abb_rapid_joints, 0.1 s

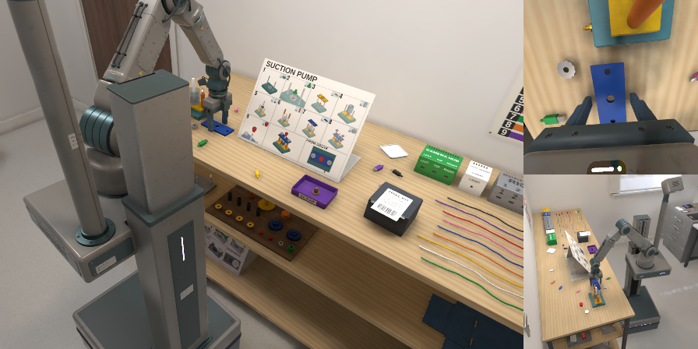R joints 74 38 -4 109 5 34 -87, 165 -471 16, 0 1 -100, 9 -100 -1, 70. Torso joints 503. Base. Camera -739 370 751, 49 -62 -62, -75 -66 7
MoveAbsJ [74.1,37.6,-4.3,109.3,5.0,33.9,-86.8], vmax, fine, tool0;
g_MoveTo 69.6;
Set_torso [503.0];
Set_base [0.0,0.0,0.0];

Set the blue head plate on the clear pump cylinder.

MoveAbsJ [74.0,38.2,-4.2,109.2,5.0,33.3,-86.7], vmax, fine, tool0;
